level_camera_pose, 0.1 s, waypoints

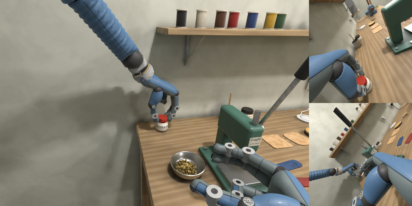R 138 297 315, -82 3 57, 57 4 82, 104, tips 26 10 198, 42 140 200, 11 140 200, -19 64 106. L 47 404 767, -3 100 6, -89 0 -45, 36, tips 27 -42 198, 41 -104 200, 11 -104 199, -19 -69 90. Camera 480, 1 40 92, 100 -2 0
R535574329418503557557504582104t500500500i500500500m500500500r500500500 L512601442497600506411500455036t500500500i500500500m500500500r500500500

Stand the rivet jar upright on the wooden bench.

R534574329418502557557504582105i501500500 L512602442497600506411500455023t500497500i499501499m500501500
